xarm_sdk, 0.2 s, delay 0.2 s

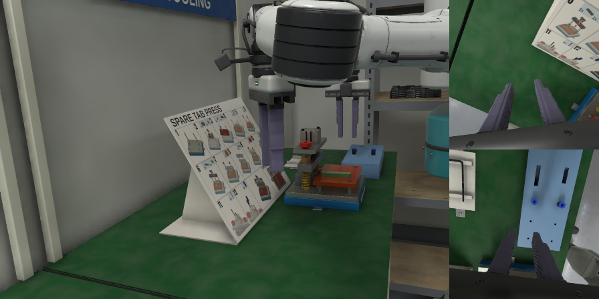R 420 -275 126, 0 1 -100, -98 -20 0, 30. L 360 300 178, 0 0 -100, 75 -67 0, 39. Base. Camera -11 934 370, 59 -78 -22, -80 -60 -6
right.set_servo_cartesian([419.8, -275.1, 126.3, 179.8, 0.4, -78.7])
right.set_gripper_position(198)
left.set_servo_cartesian([360.0, 299.7, 177.5, 179.9, 0.2, 48.3])
left.set_gripper_position(258)
base.move(0.0, 0.0, 0.0)

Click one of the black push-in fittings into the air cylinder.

right.set_servo_cartesian([419.1, -335.2, 99.9, 180.0, 0.4, -77.7])
left.set_servo_cartesian([359.8, 299.5, 177.6, 180.0, 0.2, 48.4])
base.move(0.0, -0.1, 0.0)
